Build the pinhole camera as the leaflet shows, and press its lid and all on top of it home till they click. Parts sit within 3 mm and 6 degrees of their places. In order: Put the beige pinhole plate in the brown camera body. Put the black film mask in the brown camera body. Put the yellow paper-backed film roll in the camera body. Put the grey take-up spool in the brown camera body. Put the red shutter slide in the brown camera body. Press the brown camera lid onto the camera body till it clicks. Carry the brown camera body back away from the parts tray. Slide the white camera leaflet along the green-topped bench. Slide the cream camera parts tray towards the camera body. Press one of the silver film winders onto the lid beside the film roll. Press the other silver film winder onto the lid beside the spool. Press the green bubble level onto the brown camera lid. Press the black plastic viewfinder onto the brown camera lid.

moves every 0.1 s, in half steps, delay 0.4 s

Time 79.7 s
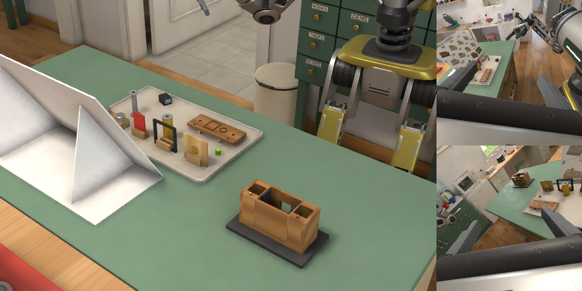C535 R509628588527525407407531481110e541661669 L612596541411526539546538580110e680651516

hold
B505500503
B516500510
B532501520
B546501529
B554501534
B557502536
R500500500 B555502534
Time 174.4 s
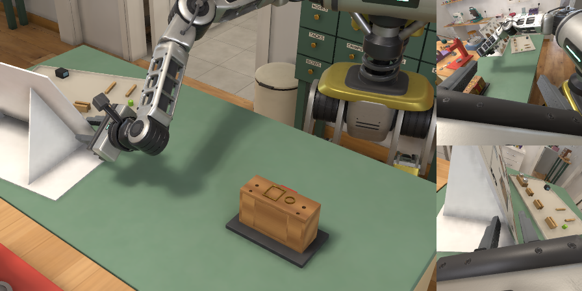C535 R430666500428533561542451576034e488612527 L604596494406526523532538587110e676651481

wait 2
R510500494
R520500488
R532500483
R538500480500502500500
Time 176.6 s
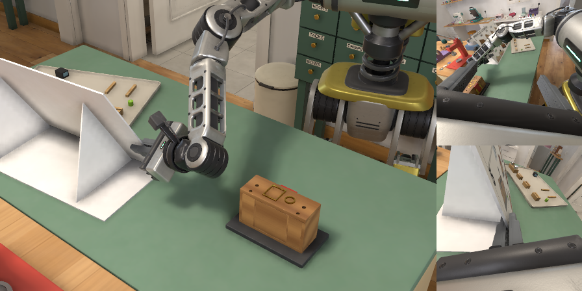C535 R460665485431533565546450574003e502615514 L604596494406526523532538587110e676651481

R500500500500502500527
hold
R500500500500500500500
hold
hold
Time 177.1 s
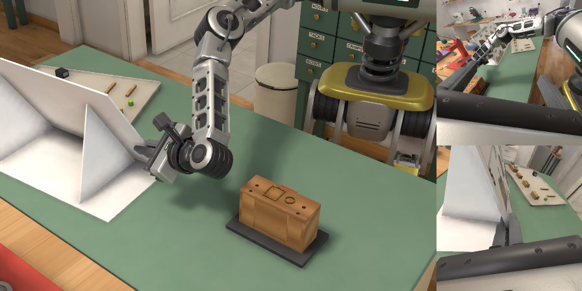C535 R461665484431533565546450574003e503615513 L604596494406526523532538587110e676651481

hold
R512492486500498500500
R526486473500494500500
R534482466500492500500e527484478
R533484468500492500500
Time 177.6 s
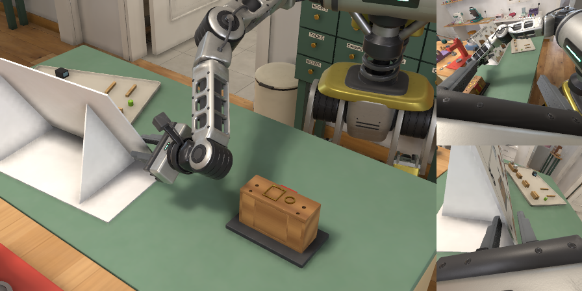C535 R461665484431533565546450574030e503615513 L604596494406526523532538587110e676651481

R533482472498490499500
R533484486498486495500e496466500
R524486511498482490500e464448521
R517490536498478487500e441446543
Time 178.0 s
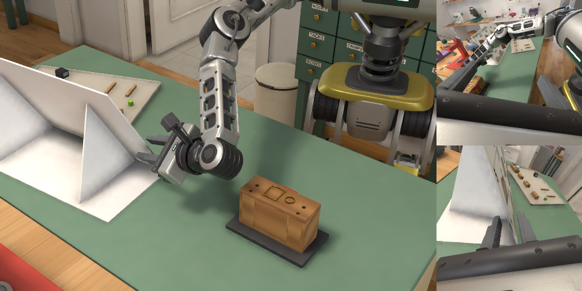C535 R466663480429533563543450575030e506614510 L604596494406526523532538587110e676651481

R515492553497474485500e431448556
R517490561496472482500e432448568
R519492567495470479500
R518492569495470479500
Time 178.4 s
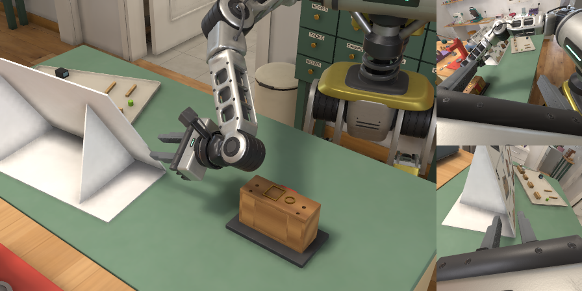C535 R472660477424536554533450580030e505607510 L604596494406526523532538587110e676651481

R512494566497470480500
R503500563497470480500
R491504559495468479500
R480508555495468479500
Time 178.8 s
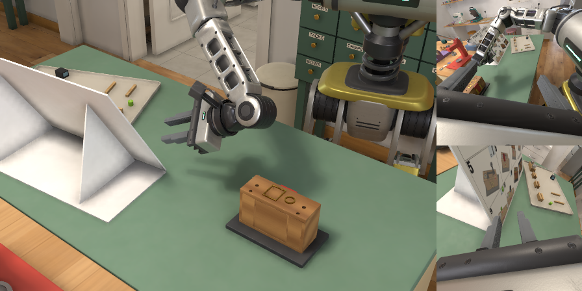C535 R476658489420547537509449586030e491596524 L604596494406526523532538587110e676651481

R473512554497468480496
R470516552497468480500e471540643
R471516550495468479500e483562659
R471514550495468479500e502572665
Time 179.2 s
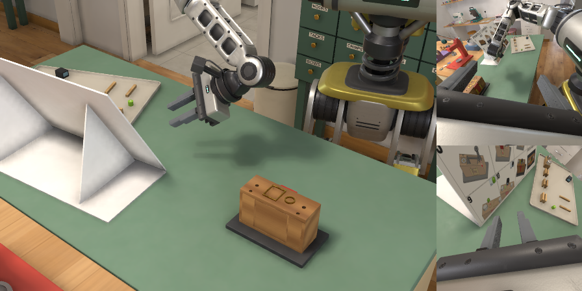C535 R477658503421560516482453586030e480592544 L604596494406526523532538587110e676651481

R470512552497470480500e525568661
R470514552497468480500e544562651
R469514554496468482500e560546641
R470514556496468482500e571540622
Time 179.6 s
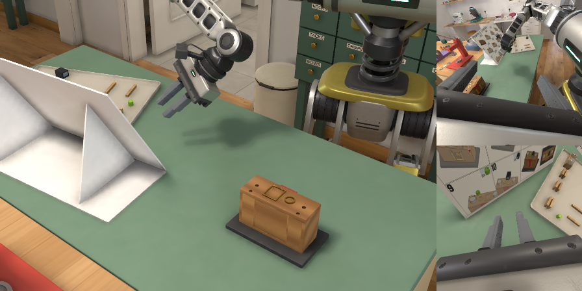C535 R471661513430572496455460580026e473599574 L604596494406526523532538587110e676651481

R472512553495468479500
R472512553495468479500
R472512556497468480500
R473512554496466482500
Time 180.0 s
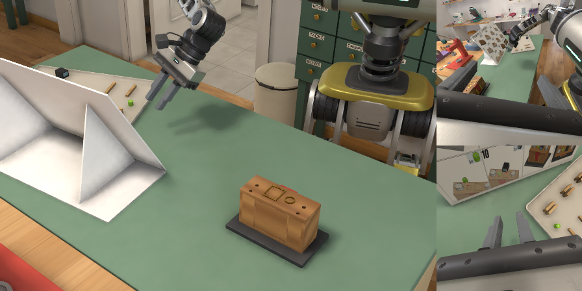C535 R464664525445581479432471567026e482612606 L604596494406526523532538587110e676651481

R474514552496466482500
R474520552496468482500e529508522
R478530545495474484500e518512512
R487544529497482489500e506514501
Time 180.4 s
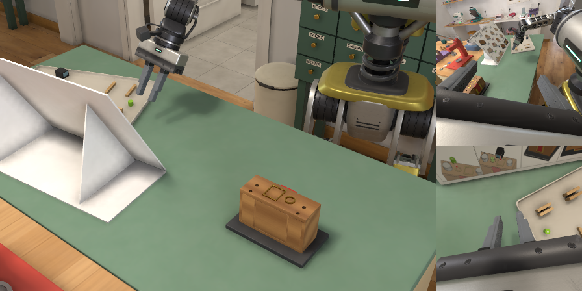C535 R458666536464587466415484550026e496617625 L604596494406526523532538587110e676651481

R494544515500490496500
R497524505501496498500
hold
R500500500
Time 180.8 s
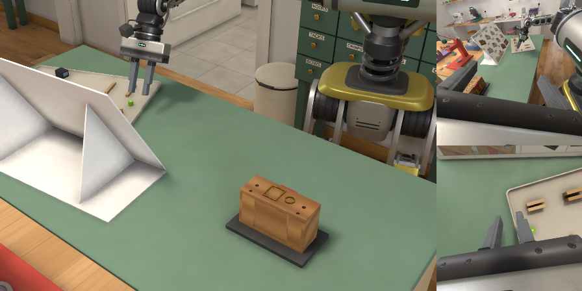C535 R453671547484589457405497531026e502619630 L604596494406526523532538587110e676651481

hold
R503506499
R503516499
R504524500
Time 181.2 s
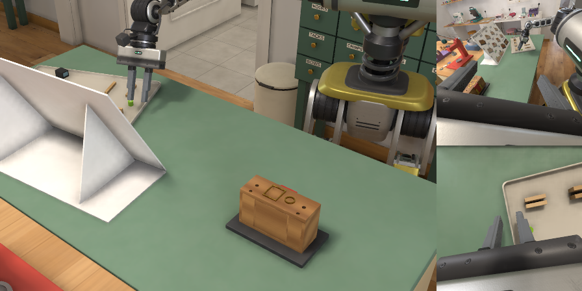C535 R452676549488589456404500526026e502620630 L604596494406526523532538587110e676651481

R503526499
R502524501
R500520500
R500514500
R500506500
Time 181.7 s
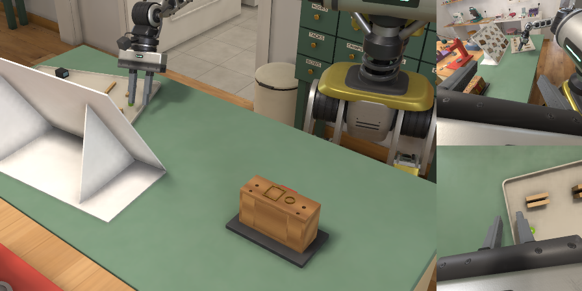C535 R453679549488589456404500526026e502620630 L604596494406526523532538587110e676651481

hold
R500500500501500498474
hold
R500500500
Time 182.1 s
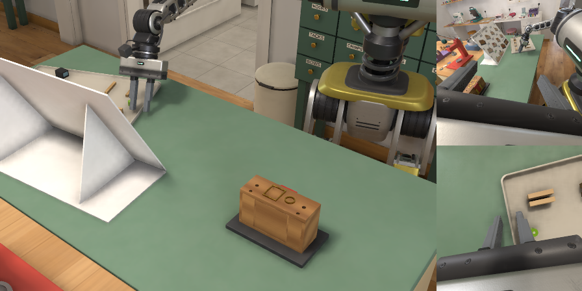C535 R453684549488589456403500526026e502620629 L604596494406526523532538587110e676651481

hold
hold
hold
R510500490500502500500
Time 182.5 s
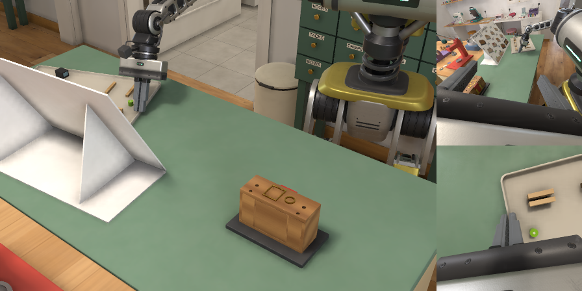C535 R453684549489589456403500526003e501620629 L604596494406526523532538587110e676651481

R523500478500504500500e497504496
R535500464500506500500e496506495
R541500458500508500500
R545500454500508500500
R548500453500508500500
R548500453500508500500e479504480
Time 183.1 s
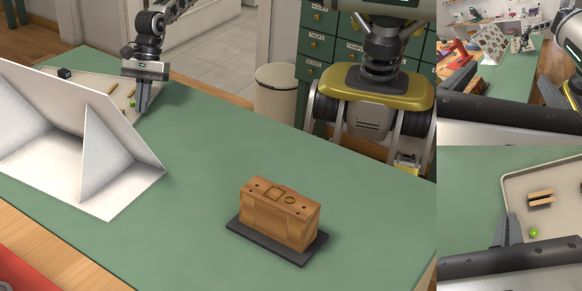C535 R455684546488589457404500528003e501620629 L604596494406526523532538587110e676651481

R545502454498506499500
R543500453498506499500
R545500454500508500500e459476462
R545502454500508500500e451462451
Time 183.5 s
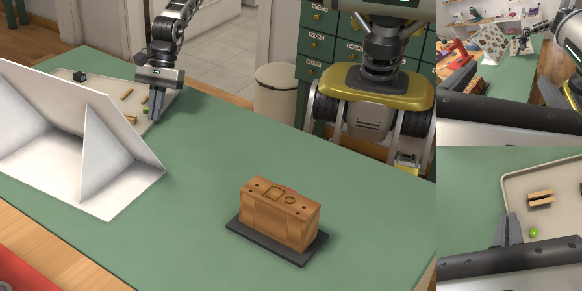C535 R464684537484589458406499534003e498619626 L604596494406526523532538587110e676651481

R544502456501508498500e451462447
R539502462499506497500e459468449
R529502472501504498500e470478459
R517502484501502498500e484490475
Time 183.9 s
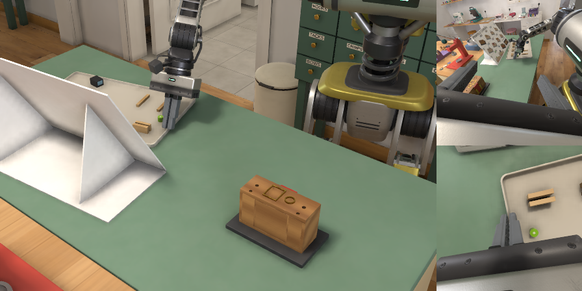C535 R473684528481589459408499540004e492618620 L604596494406526523532538587110e676651481

hold
hold
hold
R507502490500502500500
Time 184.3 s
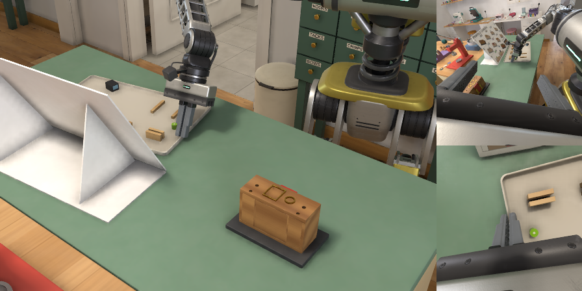C535 R481684520480589459410499544004e483612610 L604596494406526523532538587110e676651481

R519502478500506500500
R531502464500508500500
R539502457501510498500
R542502455501510498500
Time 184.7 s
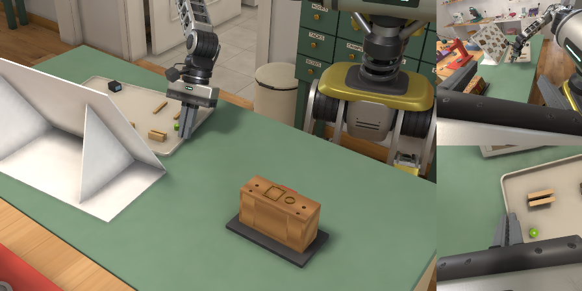C535 R482684519480589460410500544003e483611609 L604596494406526523532538587110e676651481

R543502453501510498500e476488410
R543502453500510500500e480496410 Le499500497
R543502453500510500500
R543502453499510497500
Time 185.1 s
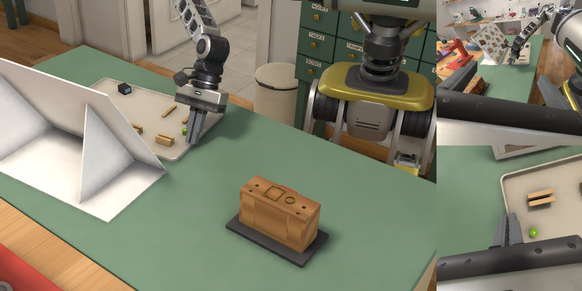C535 R488684512477589461413499549004e477609597 L604596494406526523532538587110e676651481

R541502454499510497500
R534502462500508500500
R525502470500506500500
R513502484
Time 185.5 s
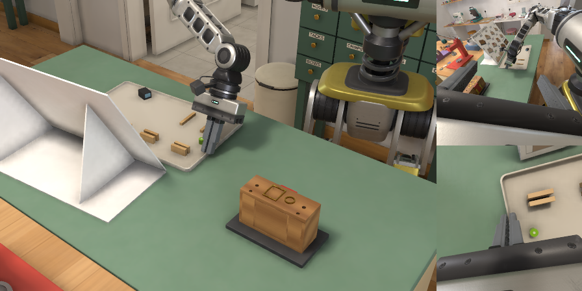C535 R497684503474589463417499556004e473608578 L604596494406526523532538587110e676651481

hold
hold
R500500500
hold
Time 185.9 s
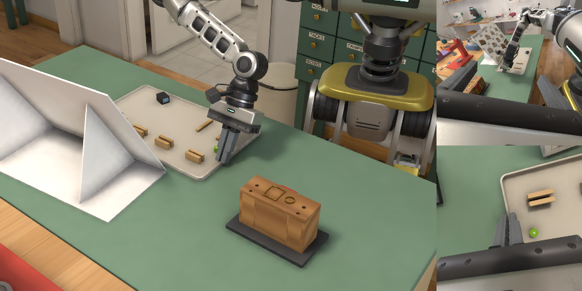C535 R505684495472589464420500560004e474608563 L604596494406526523532538587110e676651481

hold
hold
R498500499500500500515
hold
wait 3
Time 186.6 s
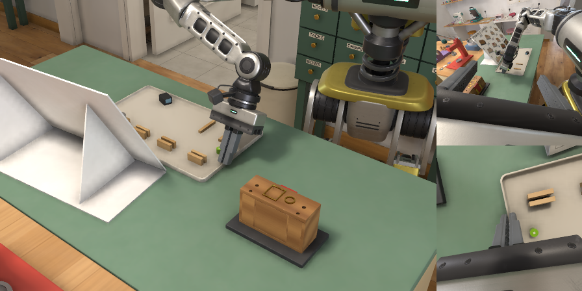C535 R506684494472589464420500560003e474608562 L604596494406526523532538587110e676651481

hold
R497472501
R494444503500502500500
R473428517500508500500
R446430532500514500500
R424450548499520502500
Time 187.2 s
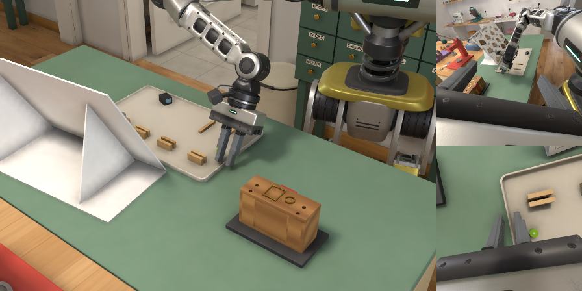C535 R505684494472589464420500560018e474608562 L604596494406526523532538587110e676651481

R411472556499524502522
R404488560499524502500
R401496562499526502500
R401500562499526502500
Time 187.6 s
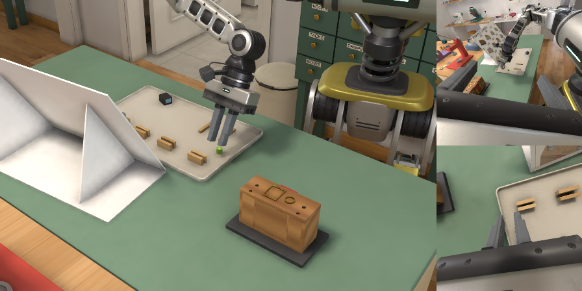C535 R500670498471589465424500565018e473605572 L604596494406526523532538587110e676651481

R401500562501526503500e529518572
R402500561500526504500e527518560
R404500560498526504500e526514553
R409504560499524502500e524514540
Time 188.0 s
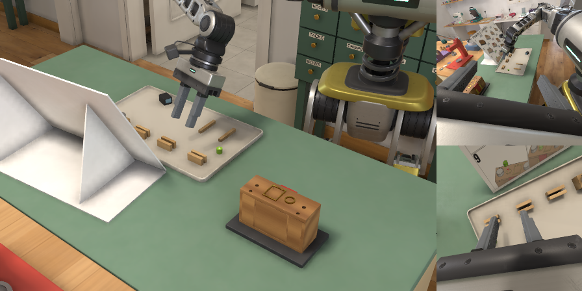C535 R480666510464589470437500577040e476607594 L604596494406526523532538587110e676651481

R416508555499522502500
R432520543499518502500
R449528532499512502500
R473520517501506503500
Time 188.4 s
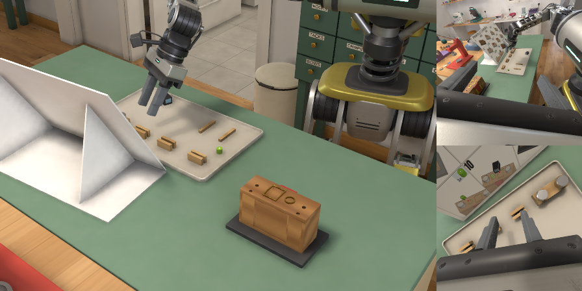C535 R459666523458588477452500588040e482611607 L604596494406526523532538587110e676651481

hold
hold
hold
hold
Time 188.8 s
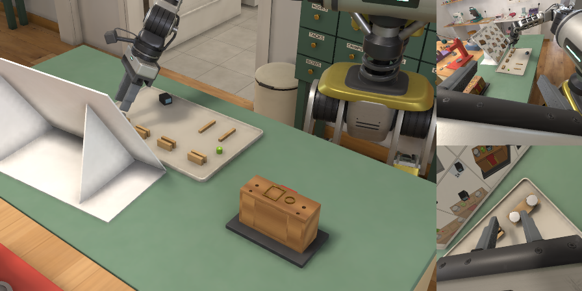C535 R444670533455587482464500593040e485612612 L604596494406526523532538587110e676651481

hold
R500512500
R500524500498500499500
R500526500
R500522500
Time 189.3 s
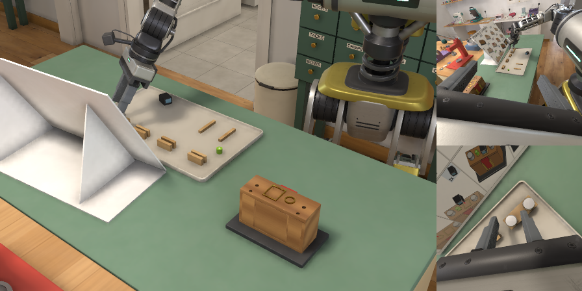C535 R443671533454587483465499594040e485612612 L604596494406526523532538587110e676651481

R500520500
R500516500
R500510500
hold
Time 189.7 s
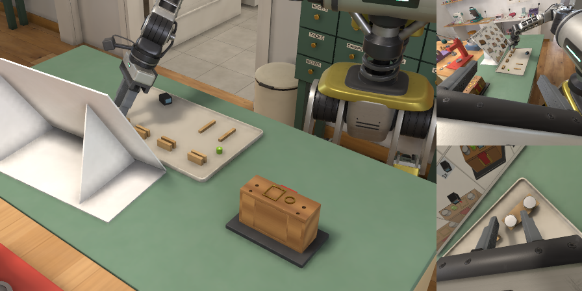C535 R443675533454587483465500594040e484612611 L604596494406526523532538587110e676651481

hold
R500500500500500500460
hold
hold
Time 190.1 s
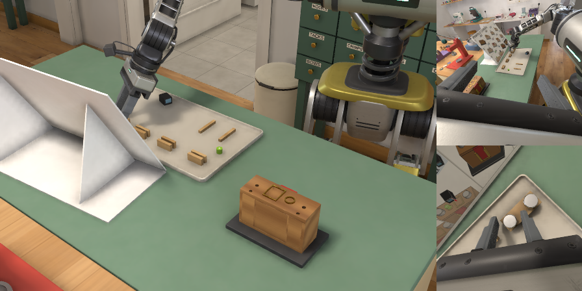C535 R443678533454587482465500594040e484611611 L604596494406526523532538587110e676651481

hold
hold
hold
R500486500
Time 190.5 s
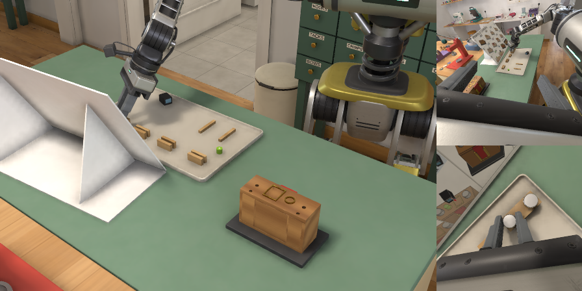C535 R443678533454587482465500594022e484611611 L604596494406526523532538587110e676651481

R500474500
R500468500
R500468500
R500464500
R502458496e503506504
R511440488500498500500e499508497
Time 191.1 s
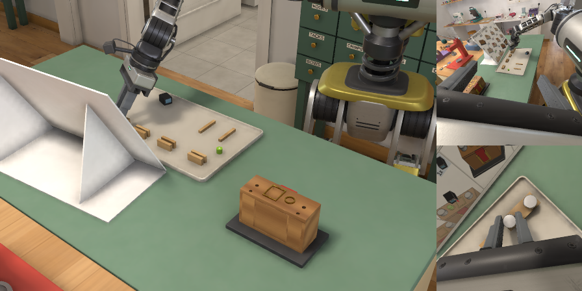C535 R443675533454587482465500594022e484611611 L604596494406526523532538587110e676651481

R522424476500494500500e493504487
R542428455500486500500
R557444435500480500500
R570468424502476501500
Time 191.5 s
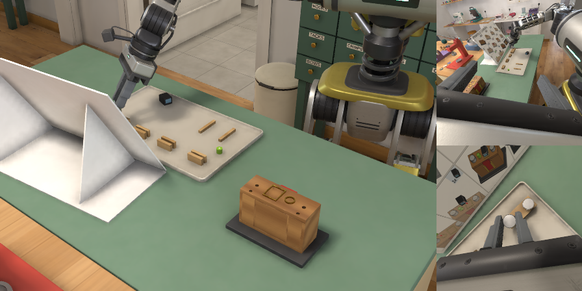C535 R443668533454587482465500594022e485612613 L604596494406526523532538587110e676651481

R576484418501476498500
R578494417501474498500
R578498417500474500500
R579498416498474499500
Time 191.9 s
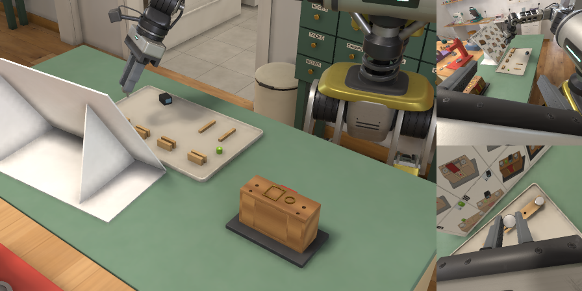C535 R451653524456587478456500590022e482611608 L604596494406526523532538587110e676651481

R579498416498476499500
R578498417498476499500
R578498417500474500500e493474408
R578498417500474500500e499472404
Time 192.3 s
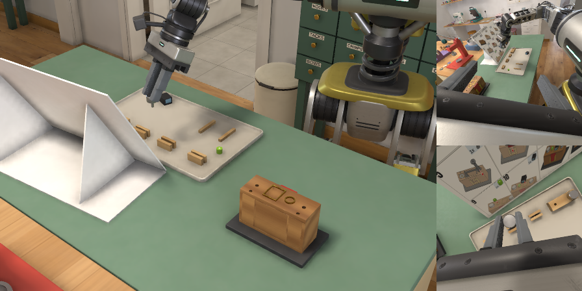C535 R468651507460587471441500580022e476606594 L604596494406526523532538587110e676651481

R578496417500474500500e505476407
R579498420498474499500e512480409
R580496418498474499500
R580496418498474499500
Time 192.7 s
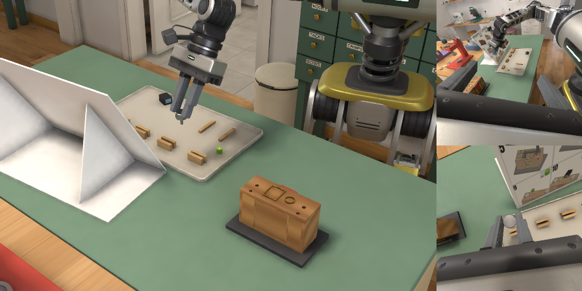C535 R485651489467587464427500568022e473602574 L604596494406526523532538587110e676651481

R580498418500474500500
R579498420500474500500
R579496420498476499500e542490418
R579496420498476499500e546492423
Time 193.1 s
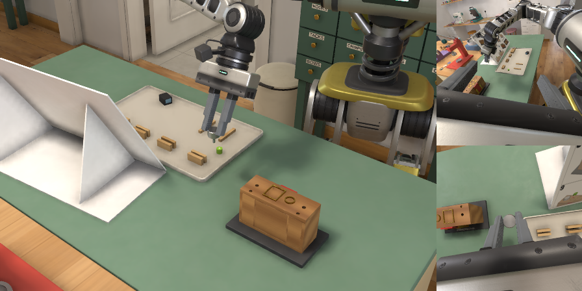C535 R502650472474587458415500553022e476597554 L604596494406526523532538587110e676651481

R577498421498474499500e551496425
R575504424498476499500
R566510431498478499500
R553520447500482500500
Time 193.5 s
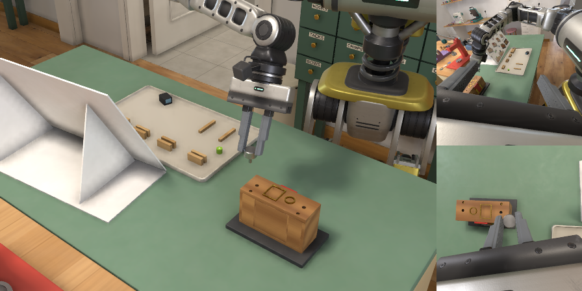C535 R519650454482587454407500537022e483595535 L604596494406526523532538587110e676651481

R536528463500488500500
R518520480
R504508493497498501500
R500500500
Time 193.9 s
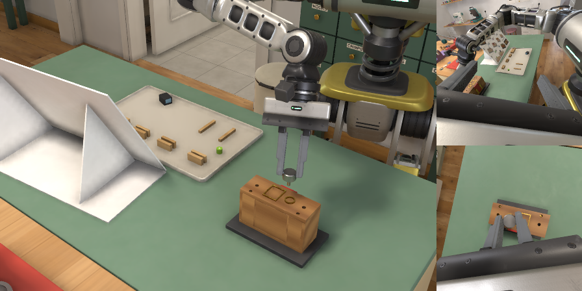C535 R535651438491587452402501520022e495596521 L604596494406526523532538587110e676651481

R499500502500500500500
hold
hold
R499502502
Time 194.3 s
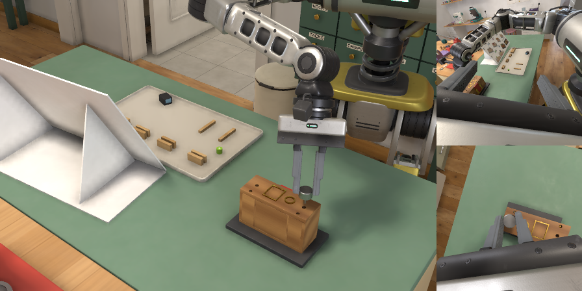C535 R540654433493587451401501514022e499598516 L604596494406526523532538587110e676651481

R499506502
R501510503
R502510501
R500508500
R500508500
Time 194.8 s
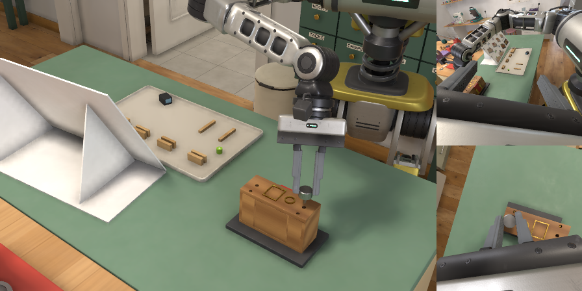C535 R540654433493587451401501514022e499598516 L604596494406526523532538587110e676651481

R500508500
R500508500
R500508500
R500510500
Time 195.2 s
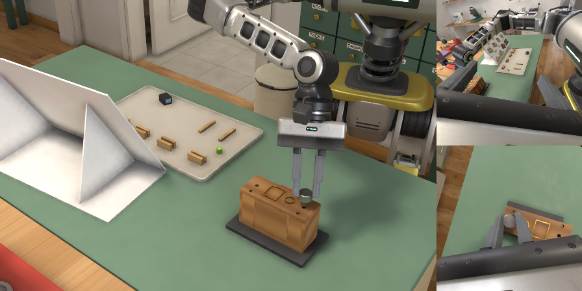C535 R540656434493587451401501514022e499599516 L604596494406526523532538587110e676651481

R500510500
R500510500
R500510500
R500510500
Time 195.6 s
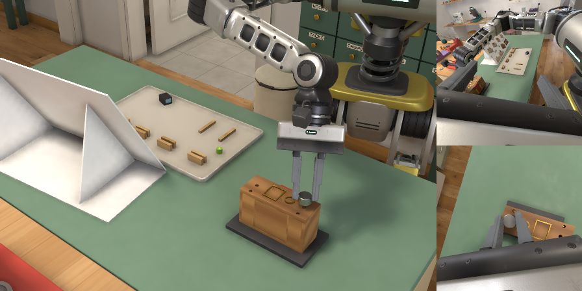C535 R540658434493587451401500514022e499600516 L604596494406526523532538587110e676651481

hold
R499502502
hold
hold
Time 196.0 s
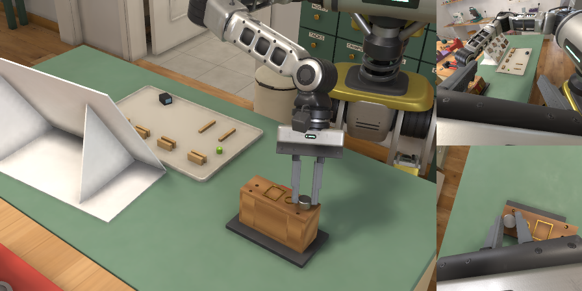C535 R540660434493587451401501514022e499601516 L604596494406526523532538587110e676651481

R500508500
R500514500
R500520500
R499524502
R499526502
